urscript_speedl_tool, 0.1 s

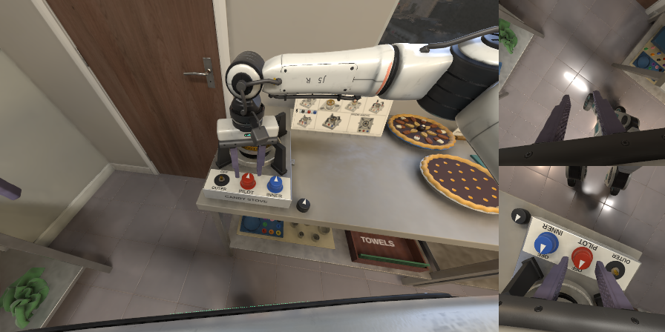R -4 372 301, 0 100 0, -99 0 -11, 52. L -466 266 150, 0 100 0, 80 0 60, 44. Base. Camera 494, 0 76 65, 100 0 0

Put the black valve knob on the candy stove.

speedl(in_tool([0.000, 0.000, 0.000, 0.00, 0.00, 0.00]), a=5) # right
rq_move(141) # right
speedl(in_tool([0.000, 0.000, 0.000, 0.00, 0.00, 0.00]), a=5) # left
rq_move(168) # left
set_base([0.000, 0.000, 0.00])
